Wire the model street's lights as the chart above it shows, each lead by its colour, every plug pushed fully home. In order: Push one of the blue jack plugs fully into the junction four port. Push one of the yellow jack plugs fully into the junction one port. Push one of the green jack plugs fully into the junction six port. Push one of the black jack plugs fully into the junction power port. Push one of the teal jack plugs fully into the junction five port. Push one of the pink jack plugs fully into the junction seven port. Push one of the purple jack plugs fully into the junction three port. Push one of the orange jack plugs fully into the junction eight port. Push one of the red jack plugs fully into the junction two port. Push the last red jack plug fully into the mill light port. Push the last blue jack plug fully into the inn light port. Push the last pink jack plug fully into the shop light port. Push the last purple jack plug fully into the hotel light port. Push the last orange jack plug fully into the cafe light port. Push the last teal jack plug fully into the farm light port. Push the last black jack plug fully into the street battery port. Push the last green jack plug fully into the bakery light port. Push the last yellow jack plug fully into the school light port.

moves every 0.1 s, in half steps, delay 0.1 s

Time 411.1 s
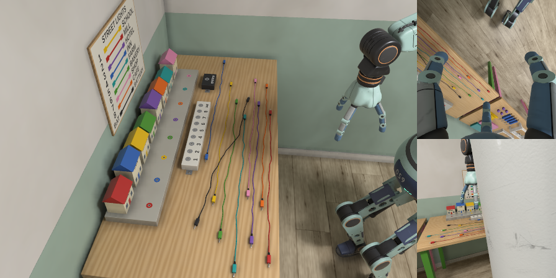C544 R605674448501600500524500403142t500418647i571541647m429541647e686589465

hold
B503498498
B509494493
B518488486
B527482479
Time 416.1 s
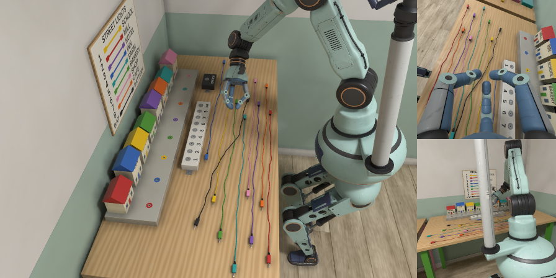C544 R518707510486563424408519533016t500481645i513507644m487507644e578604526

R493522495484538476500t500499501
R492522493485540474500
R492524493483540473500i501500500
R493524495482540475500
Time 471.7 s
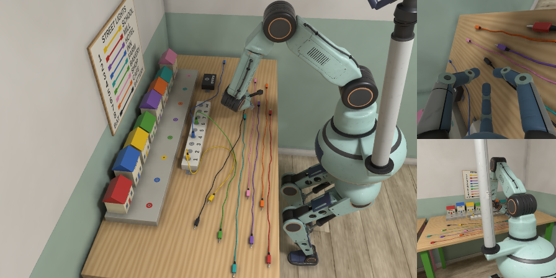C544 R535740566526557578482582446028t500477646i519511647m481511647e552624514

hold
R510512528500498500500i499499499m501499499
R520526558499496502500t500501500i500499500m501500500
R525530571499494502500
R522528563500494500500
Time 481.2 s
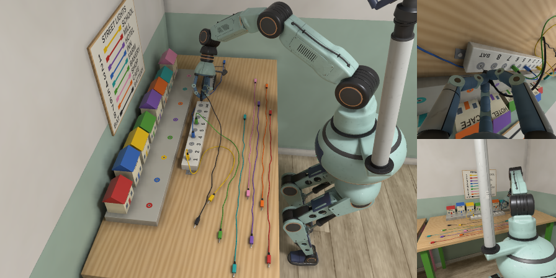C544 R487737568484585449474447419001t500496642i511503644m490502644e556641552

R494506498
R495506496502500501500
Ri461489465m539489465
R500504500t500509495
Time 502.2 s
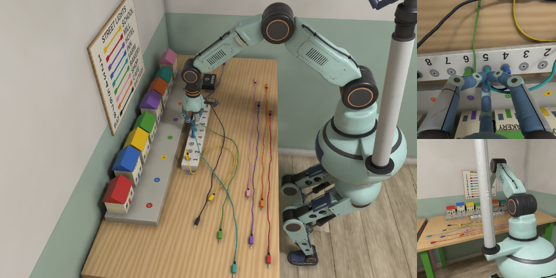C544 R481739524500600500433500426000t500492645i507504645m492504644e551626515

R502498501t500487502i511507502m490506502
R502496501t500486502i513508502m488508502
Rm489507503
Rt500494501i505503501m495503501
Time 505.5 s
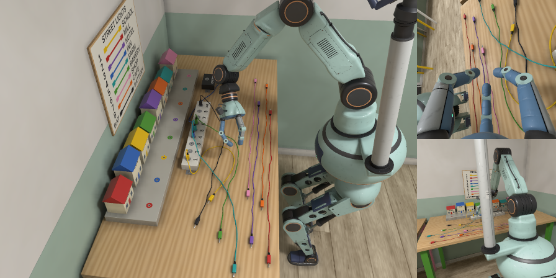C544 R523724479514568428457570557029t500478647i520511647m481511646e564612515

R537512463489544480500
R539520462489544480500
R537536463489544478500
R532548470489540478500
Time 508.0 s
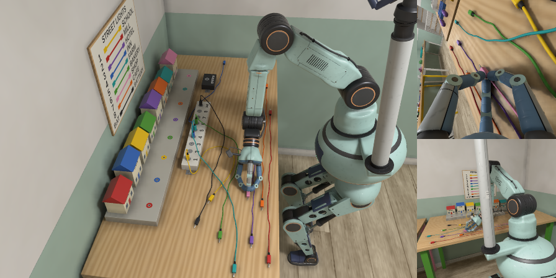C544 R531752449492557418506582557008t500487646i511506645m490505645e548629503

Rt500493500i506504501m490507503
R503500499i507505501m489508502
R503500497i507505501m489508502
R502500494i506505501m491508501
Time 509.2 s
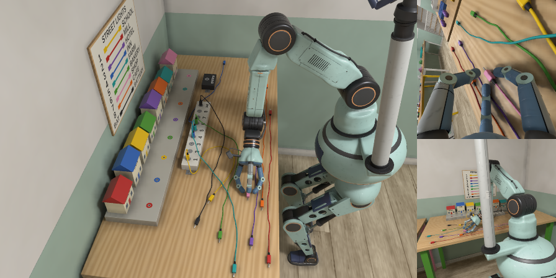C544 R531750447492558419506582557029t500479647i520511647m479511647e549628502

R499506497i496498500m504499500
R499508497t500505500i495498500m505498500
R500506500t500505500i495498500m506498500
R500506500t500505500i495499500m506499500
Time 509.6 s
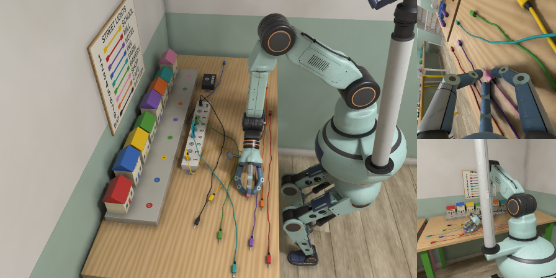C544 R531751446492557419506582557019t500484647i517508647m482507647e549629502

Rt500505500i495499500m506499500
Ri495499500m506499500
R500502500t500501500i498501500m503501500
Rt500506497i491497496m510497495
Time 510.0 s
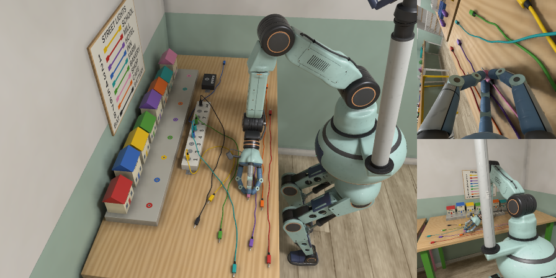C544 R531752447492557419506582557009t500490647i512505647m487505647e548629502

R500496500t500512494i483492491m518493490
R500488500t500514492i480490487m521491487
R500476500t500510494i481491488m519492488
R500464500t500509495i482492489m518493489
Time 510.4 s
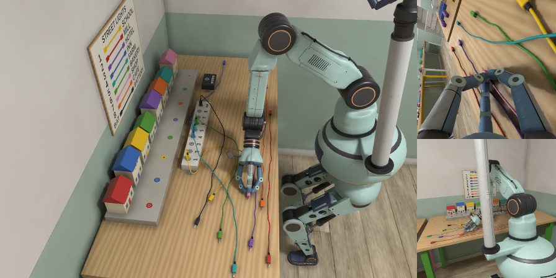C544 R531750447492557419506582557003t500495644i511504646m489503646e549628502

R500460500t500508496i483493490m517494490
R500462500
R500476500t500507496i484493491m517494491
R500488500m516494491
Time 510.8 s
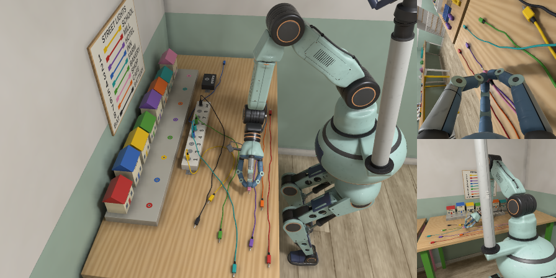C544 R531742447491557419506582557003t500495644i511504646m489503646e555621502

Ri485494492m515495492
Rt500506497i486494492
R498500499t500505497i486495493m514495493
Ri487495493
Rm513496493
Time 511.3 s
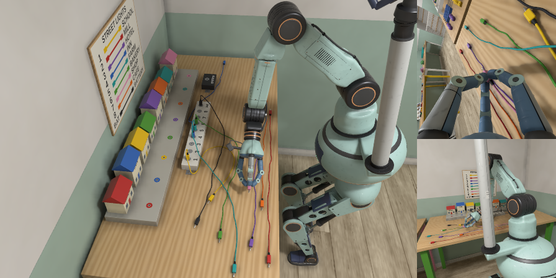C544 R531741447492557419506582557003t500495644i511504646m489503646e556620502

Rt500505497i488495493
R499494508
R495482522503500499500
R489474547510504496500
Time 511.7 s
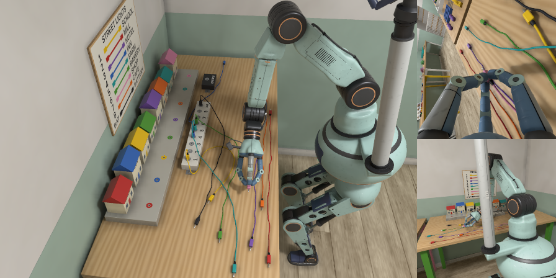C544 R531740448492558419506582557003t500495644i511504646m489503646e556620503

R482474575518506492500t500506497i486494493m514495493
R476474596526510489500i486494492m514495492
R471474607532512485500
R473474608535512482500
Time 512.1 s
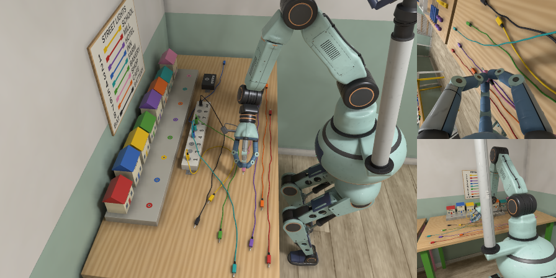C544 R527734466491570429515571568003t500495644i511504646m489503646e564611509

R473476603537514483500i487495493m514495493
R473478597537514485500
R474478595537514483500
R475480593539514484500t500505497m513496493
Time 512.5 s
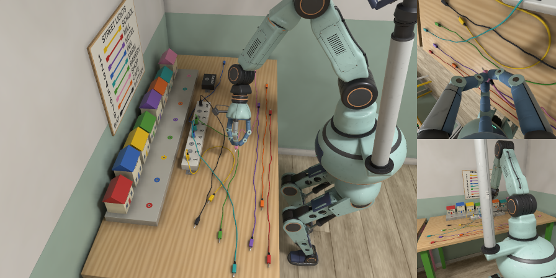C544 R521729489495587450531549582003t500495644i511504646m489503646e574605512

R473480593539514484500i488495493
R473478597543514481500i488495494
R471478603545516480500m512496494
R467478606545516480500
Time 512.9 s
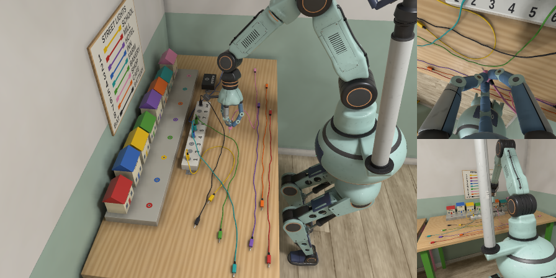C544 R516725511504598478544518588003t500495644i512504646m489503646e575603513

R465478607545516480500i487495493m513496493
R446482599545516480500
R424484585544516481500
R405490563542514483500
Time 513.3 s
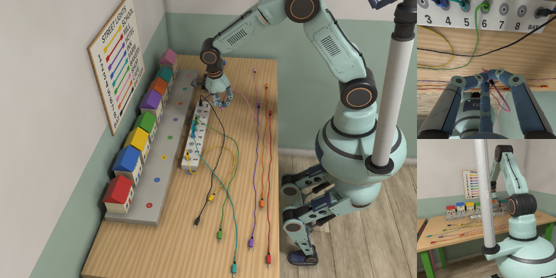C544 R506720534518598509555482582003t500495644i512504646m489503646e568609515

R395498535537512483500
R401518514531510487500
R413540507526508489500
R440554504518506492500
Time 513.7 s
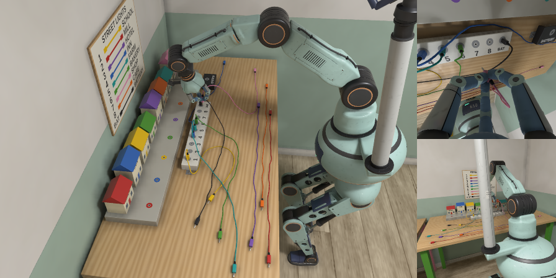C544 R485721543531590530558457569003t500495644i512504646m489503646e549629515

R472558499510502496500
R496546498
R509528499
R511518500
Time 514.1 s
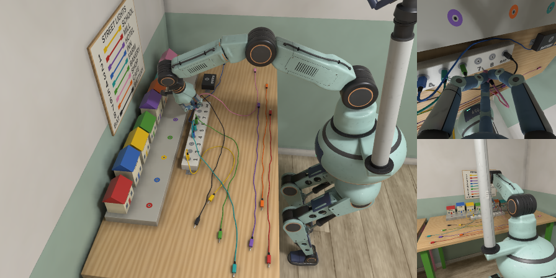C544 R480731543534587536558451565003t500495644i512504646m489503646e540646514

R506508500
hold
hold
R498512499504500500500
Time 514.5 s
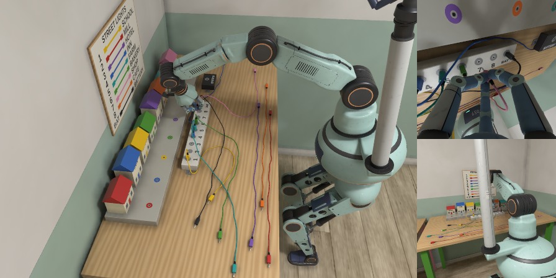C544 R481733543534587536558451565003t500495644i512504646m489503646e540645514

R495522496509498499500
R495522496505498498500
R498518499
R501514503
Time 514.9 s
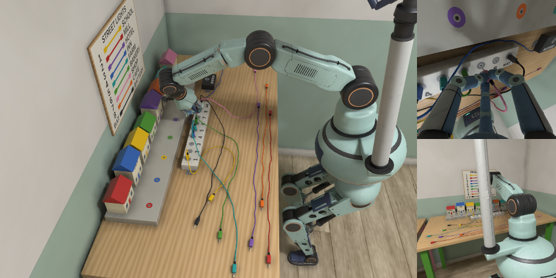C544 R481737543535585539557448563003t500495644i512504646m489503646e539648512

R504510502
R506508500
R506506500
R502504501
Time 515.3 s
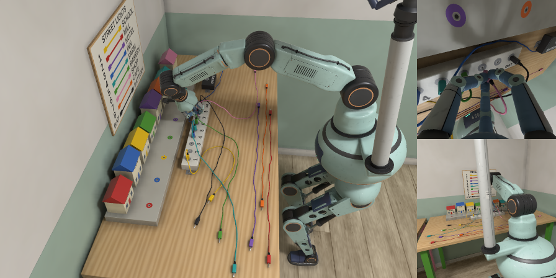C544 R482739543535585539557448563003t500495644i512504646m489503646e538649513

R500504500
R500508500
R500510500
R500512500
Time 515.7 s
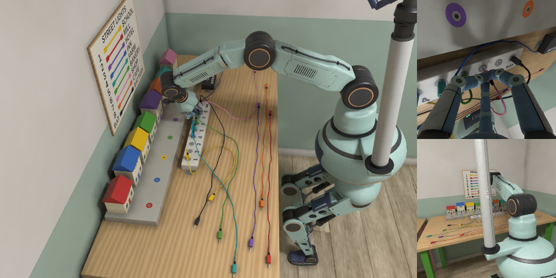C544 R482740543534585539557448563003t500495644i511504646m489503646e538649513

R500514500t500506497i487493492m514494492
Ri486493492m515494492
R500508500m515493491
Rt500506496i485492491m516493491
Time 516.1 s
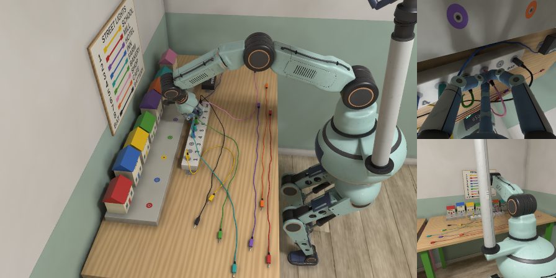C544 R482741543534585539557448563003t500496644i511505646m489504646e538650513

Ri486492492
Rt500506497
Rt500507496i484492490
Rt500505497i487494493m513494493
R501504503497500503500t500502499i495498498m505498498
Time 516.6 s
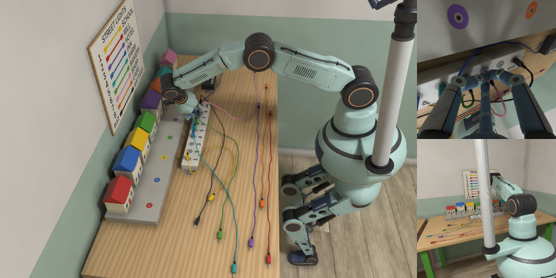C544 R481742543534585539557448563002t500496644i511504646m489503646e538650513

R501500503490500509500t500499500i501500500m499500500
R503498503480500518500t500497500i503501500m497502500
R504498506473500524500t500495500i504502500m496503500
R506496507466500529500t500488502i506505500m495505500
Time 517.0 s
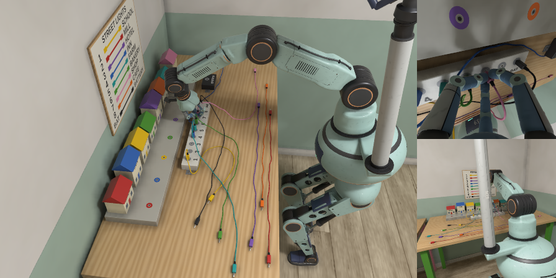C544 R482742543526592530562460568007t500494644i514505646m486504646e540645515

R506496507464500531500t500489502i503504500m497504500
R507496509466500529500t500492502m499503500
R506496511473500524500i499501500
R505496509483500515500
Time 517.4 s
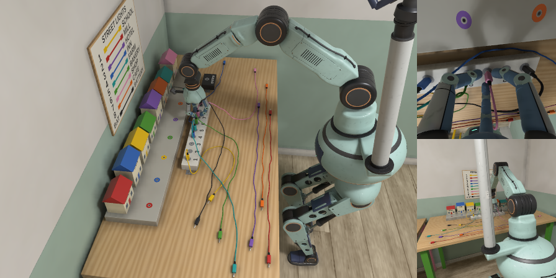C544 R483741544505600506567492574021t500482646i517509646m483509646e549632522

R502498505493500508500
hold
R502500501497500501500t500499500
hold
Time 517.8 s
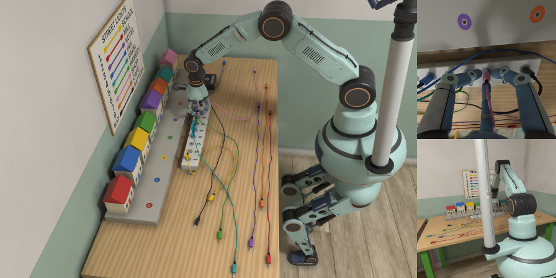C544 R483741545500600500567500574022t500482646i516510646m483509646e551628524

hold
R501484498t500504500i497498500m504498500
R499470497
R499476497i496498500
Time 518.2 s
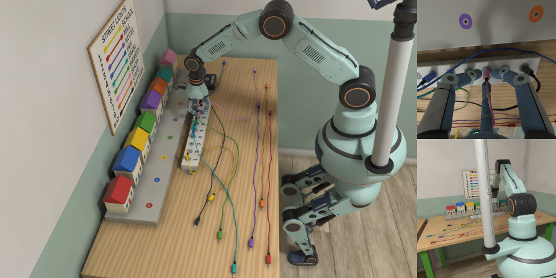C544 R483739545500600500567501574019t500483646i515509646m485509646e552628525

R500492500501500498500t500504500i496498500m504498500
R500500500i496498500m504498500
Rt500504500i496498500m504498500
R500502500t500503499i496497498m504498498
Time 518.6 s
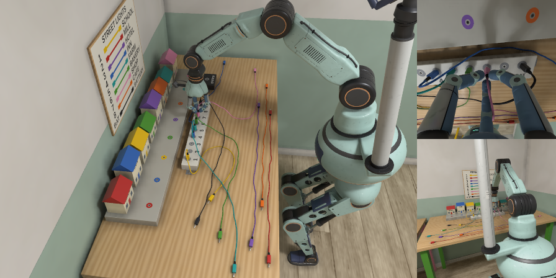C544 R483737545500600500567500574009t500488646i511506646m489506646e553626524

R500506500t500512494i485491490m515491490
R500510500t500503498i495497497m505497497
R500512500t500509495i486493492m514493492
R500516500t500516490i478488484m522488484
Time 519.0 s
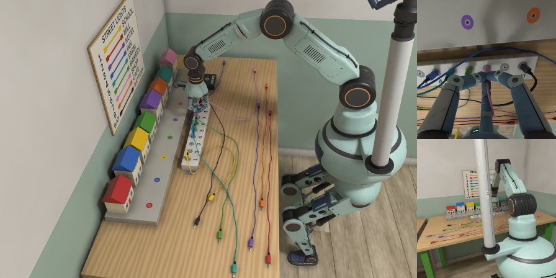C544 R483738545500600500567500574002t500491645i508504645m492504645e552627524

R500520500t500520487i474486479m526486479
R500522500
R500522500i473486479m526485479
R500518500t500521487i472486478m527485478
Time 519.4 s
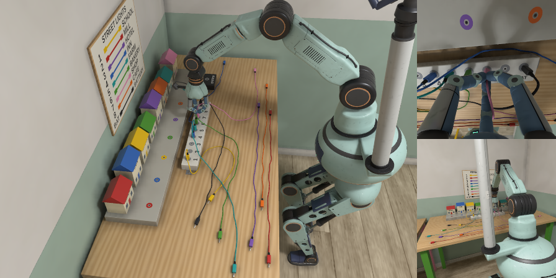C544 R483739545500600500567500574000t500492644i507503644m493504644e552628524

R499518497t500521486i472485476m528484476
R502518496
Ri472485477m528484477
hold
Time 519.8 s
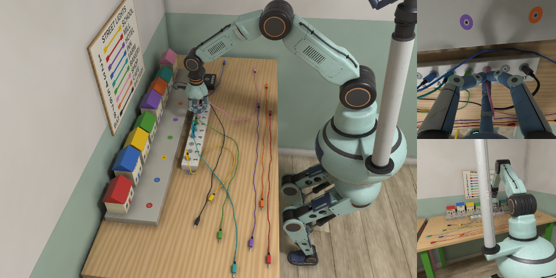C544 R483739545500600500567500574000t500493644i507502644m493504644e552628524

R503518499
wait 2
R503508499t500518489i475487481m525486481
R500498500t500505496i488495492m511494492
R500496500t500491501i505505500m494503500
